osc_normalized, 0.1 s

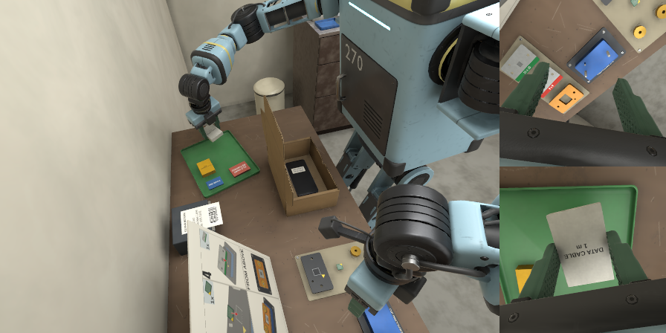R 508 -227 892, -4 -18 -98, -88 -47 13, 50. L 279 443 1025, 0 1 -100, -86 -51 0, 70. Base. Camera 449 552 1505, -5 -67 -74, -97 20 -11

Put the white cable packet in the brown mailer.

[-0.123, -0.024, 0.062, 0.005, 0.054, 0.093, 0.27, 0.000, 0.000, 0.000, 0.000, 0.000, 0.000, -0.27, 0.000, 0.000, 0.000]
